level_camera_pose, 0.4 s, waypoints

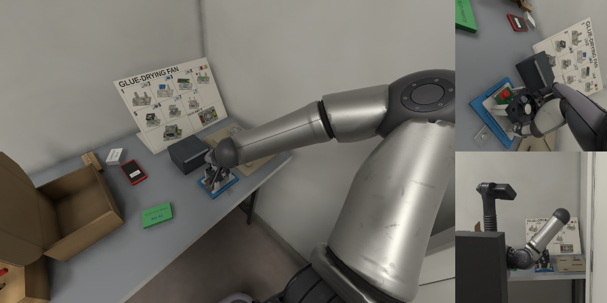R -32 447 369, 21 97 16, -67 2 74, 36, tips 12 10 105, 12 79 107, 5 38 53, -9 37 47. Base. Head -27 44. Camera 513, 0 70 72, 100 0 0
R492612342521597516433502574036t500500500i500500500m500500500r500500500 B500500500 E500500

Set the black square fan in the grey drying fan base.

R492613342521597516433502574021t500508499i500493501
